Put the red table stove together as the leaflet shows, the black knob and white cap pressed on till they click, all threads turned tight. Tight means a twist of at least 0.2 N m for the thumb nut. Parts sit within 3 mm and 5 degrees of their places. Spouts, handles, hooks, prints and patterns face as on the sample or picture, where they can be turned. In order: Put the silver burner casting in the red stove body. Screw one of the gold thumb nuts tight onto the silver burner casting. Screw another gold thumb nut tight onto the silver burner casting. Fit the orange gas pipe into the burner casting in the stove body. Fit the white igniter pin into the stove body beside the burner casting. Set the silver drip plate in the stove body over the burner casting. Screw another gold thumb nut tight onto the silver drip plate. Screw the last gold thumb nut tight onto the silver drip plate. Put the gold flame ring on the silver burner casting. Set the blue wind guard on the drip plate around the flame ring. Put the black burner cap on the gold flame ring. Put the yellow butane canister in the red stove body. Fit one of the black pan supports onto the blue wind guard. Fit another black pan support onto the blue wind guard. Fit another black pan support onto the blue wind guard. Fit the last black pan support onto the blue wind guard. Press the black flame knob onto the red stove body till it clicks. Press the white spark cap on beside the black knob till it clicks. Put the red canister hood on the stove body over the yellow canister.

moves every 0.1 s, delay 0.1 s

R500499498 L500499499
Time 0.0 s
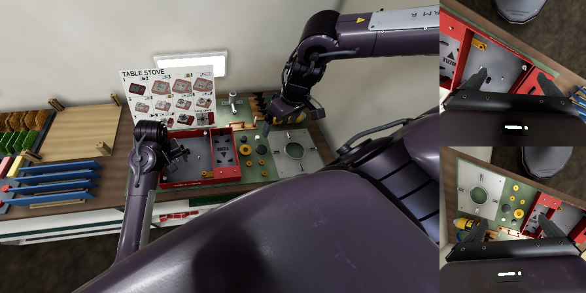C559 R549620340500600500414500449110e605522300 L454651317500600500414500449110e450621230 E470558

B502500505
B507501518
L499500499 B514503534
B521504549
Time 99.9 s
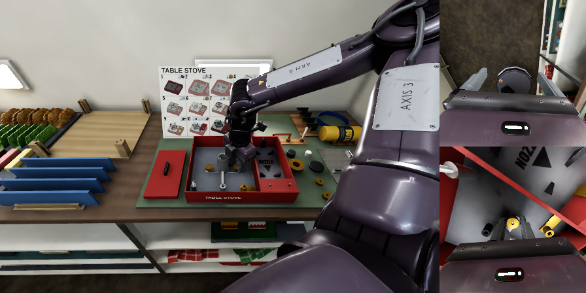C543 R515627354500600500566500425031e570516322 L365598223500600500516500599110e406507163 E464543

R501500499500520500500
R501500499500544501500
R501500499500554500500
R501500499500555500500
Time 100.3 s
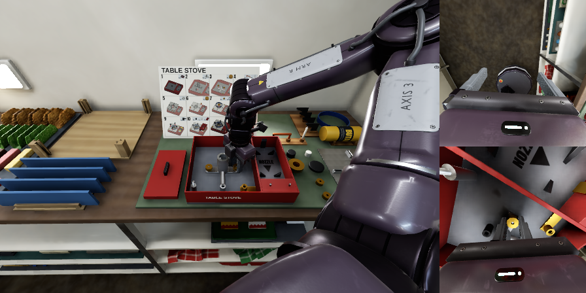C543 R515627354500600500547500412024e572517322 L365598223500600500516500599110e406507163 E464543

R501500499500555501500
R501500499500555501500
R501500499500555500500
R501500499499551500510
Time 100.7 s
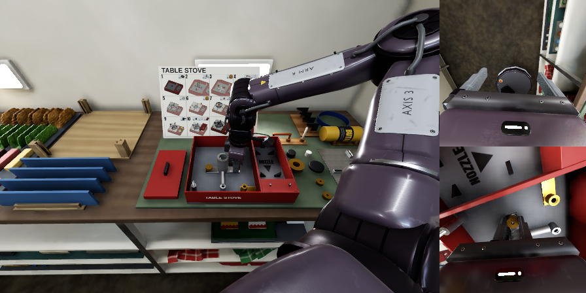C543 R515627354500600501466500406024e575522324 L365598223500600500516500599110e406507163 E464543

R501500499500531501508
R501500499500506500500
R501499499500478500500
R501499499500456500500
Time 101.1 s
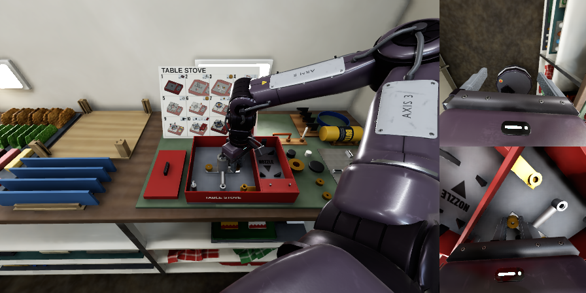C543 R515627354500600500428500431026e576524324 L365598223500600500516500599110e406507163 E464543

R500499500500447500500
R500499500500446500500
R500499500500446500500
R500499499501446500500
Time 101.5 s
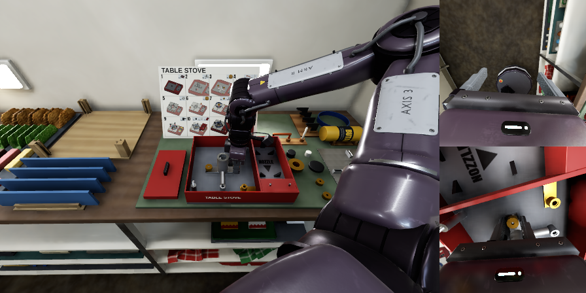C543 R515627354500600500493500400032e573520324 L365598223500600500516500599110e406507163 E464543

R501500499501447500500
R502500499500450500489
R501499500500468500500
R500499500500492500500
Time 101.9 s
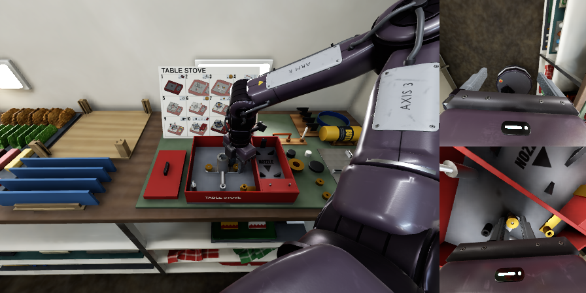C543 R515627354500600500566500425032e570516322 L365598223500600500516500599110e406507163 E464543

R501500499500521500500
R501500499500543501500
R501500499500553501500
R501500499500555500500
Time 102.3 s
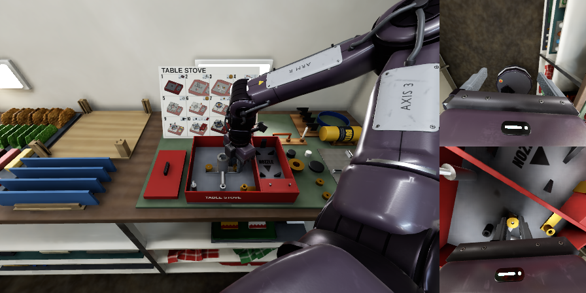C543 R515627354500600500547500412024e572517323 L365598223500600500516500599110e406507163 E464543

R501500499500555500496
R501500499500555500500
R501500499500555500500
R501500499500551501510
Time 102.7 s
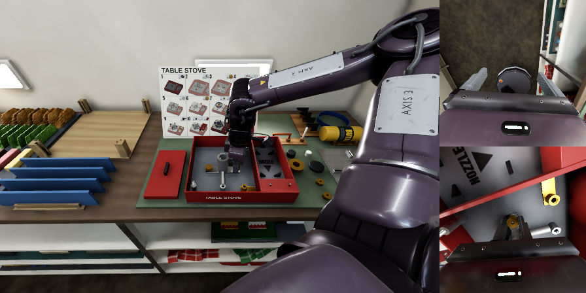C543 R515627354500600501466501406024e574522324 L365598223500600500516500599110e406507163 E464543

R501500499500531501508
R501499499500506500500
R501499499500478500500
R500499500500456500500
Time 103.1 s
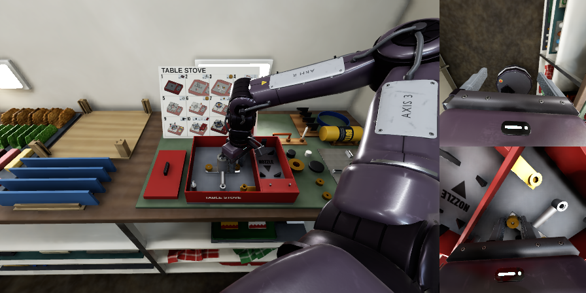C543 R515627354500600501428500431034e576524324 L365598223500600500516500599110e406507163 E464543

R500499500500447500500
R501499500500446500500
R501500499500446500500
R500500499501446500500
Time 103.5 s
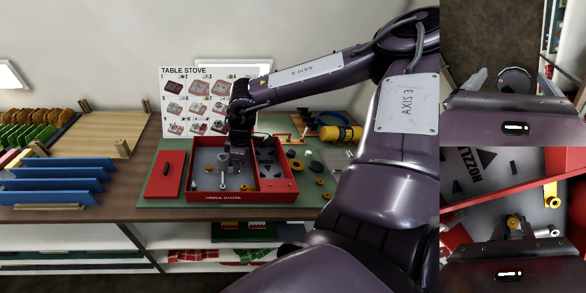C543 R515627354500600500492500400032e574521323 L365598223500600500516500599110e406507163 E464543

R500499499501447500500
R501499499500450500489
R501499500500468500500
R501500500500492500500
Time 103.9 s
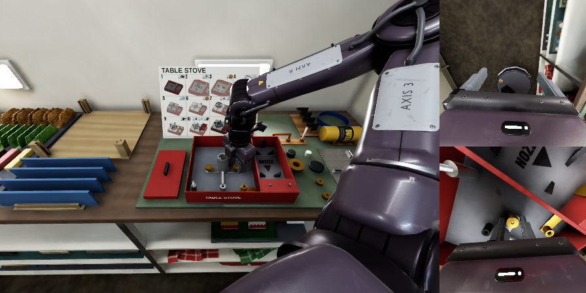C543 R515627354500600500566500425032e570516322 L365598223500600500516500599110e406507163 E464543

R501500499500521500500
R501500499500543500500
R501500499500553500500
R501500499500555501496
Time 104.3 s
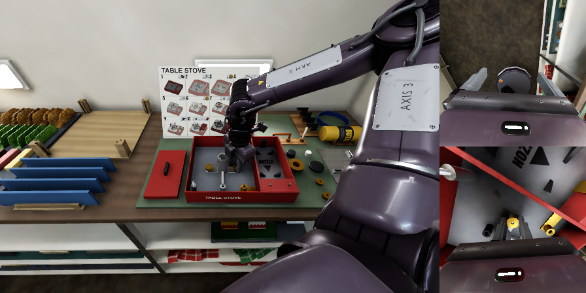C543 R515627354500600500556500417024e571517323 L365598223500600500516500599110e406507163 E464543

R501500499500555501500
R501500499500555500500
R501500499500555500500
R501500499500551501510
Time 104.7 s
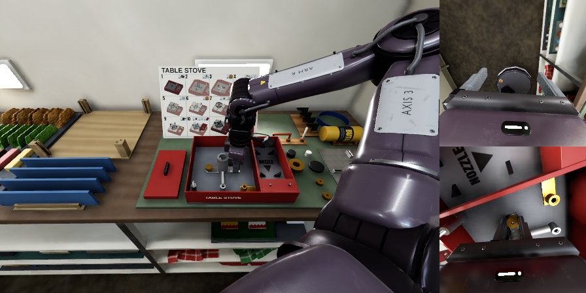C543 R515627354500600500466500406024e574522324 L365598223500600500516500599110e406507163 E464543

R501499499500531501508
hold
hold
R500500499500499500500
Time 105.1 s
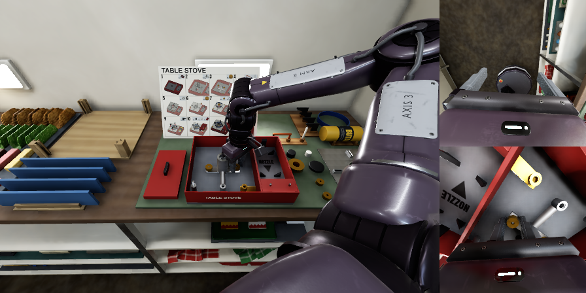C543 R515627354500600501426500433034e576525324 L365598223500600500516500599110e406507163 E464543

R500500500
hold
hold
hold
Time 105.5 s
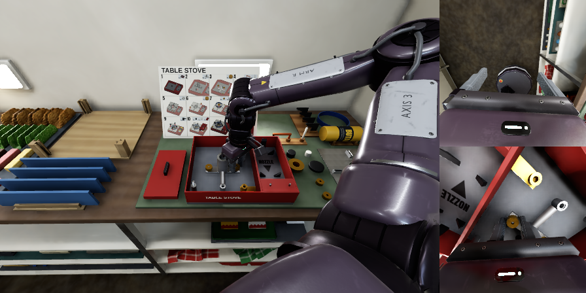C543 R515627354500600501427500432032e576525324 L365598223500600500516500599110e406507163 E464543

R501499499500477500500
R501499499500454500500
R500499499500447500500
R501499499500447500500
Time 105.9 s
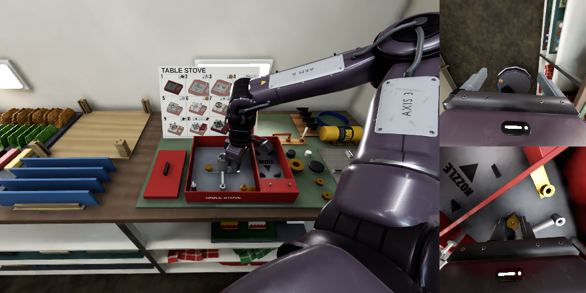C543 R515627354500600500463500407032e575523324 L365598223500600500516500599110e406507163 E464543

R501500499501446500500
R500499500501446500500
R501499500500447500500
R501499500500450500489
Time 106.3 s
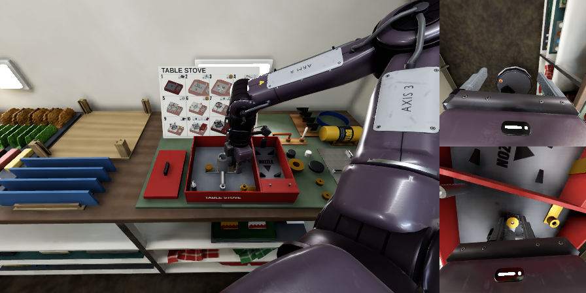C543 R515627354500600500542500409032e572518323 L365598223500600500516500599110e406507163 E464543

R501499499501468500500
R501500499501491500500
R501500499500520500500
R501500499499544500500
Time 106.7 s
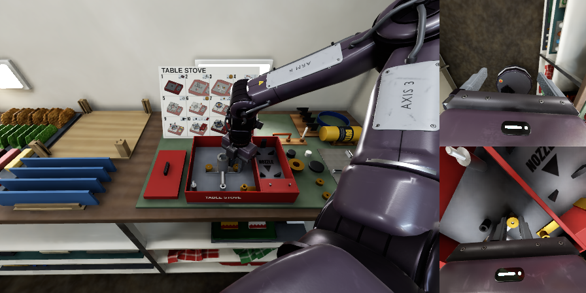C543 R515627354500600501569501428024e570515322 L365598223500600500516500599110e406507163 E464543

R501500499499554500500
R501500499500555500496
R501500499500555500500
R501500499500555501500
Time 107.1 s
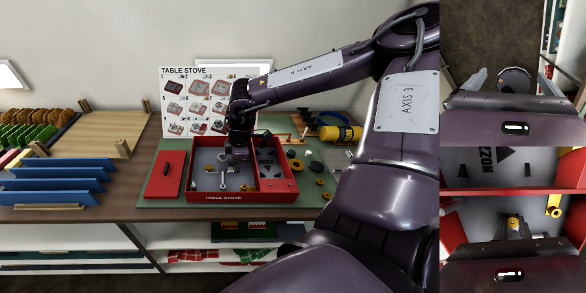C543 R515627354500600500497500400024e573520323 L365598223500600500516500599110e406507163 E464543

R501500499500555501500
R501500499500551500510
R501500499500531500508
R501500499500505500500
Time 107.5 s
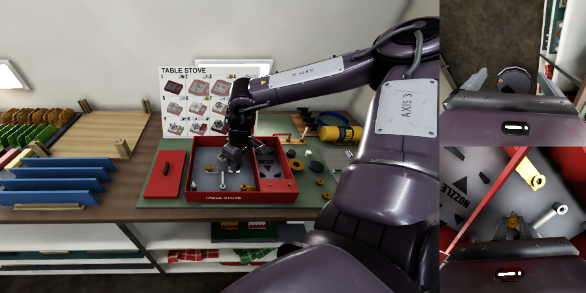C543 R515627354500600501428500430024e575524324 L365598223500600500516500599110e406507163 E464543

R501500499500477500500
R501500499500456500500
R500499500500448500500
R500499500500447500500
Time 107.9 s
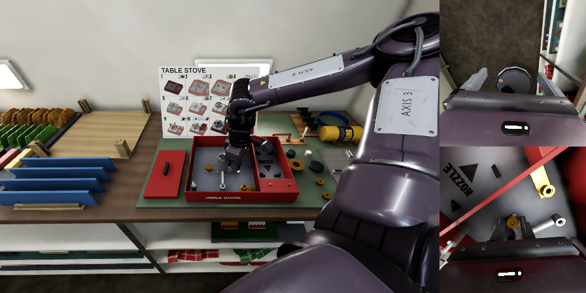C543 R515627354500600500463500407032e575523324 L365598223500600500516500599110e406507163 E464543

R501499499500446500500e495493499
R501499499500446500500
R501499500501446500500
R500499500501450500489
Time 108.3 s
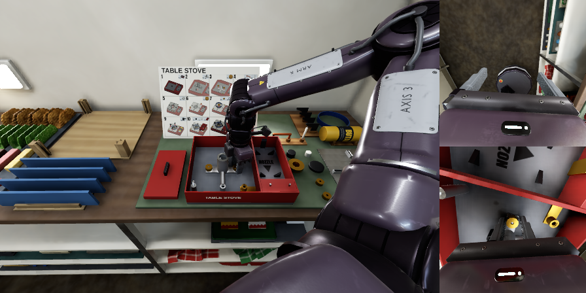C543 R515627354500600500543500410032e572519323 L365598223500600500516500599110e406507163 E464543

R501499499500468500500
R501499499500492500500
R500500499500521501500
R501500499500544501500
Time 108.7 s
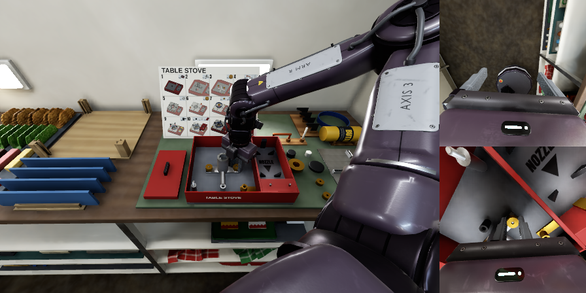C543 R515627354500600500569500428024e571516322 L365598223500600500516500599110e406507163 E464543

R501500499500553500500
R501500499500555500496
R501500499500555501500
R501500499500555501500
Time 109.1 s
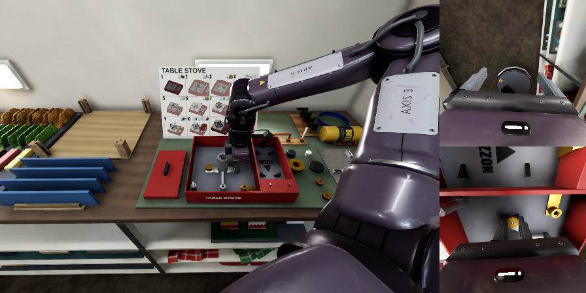C543 R515627354500600501497501400024e574521324 L365598223500600500516500599110e406507163 E464543

R501500499499555501500
R501499499499551501510
R501499499500530500507
R501499499500505500500
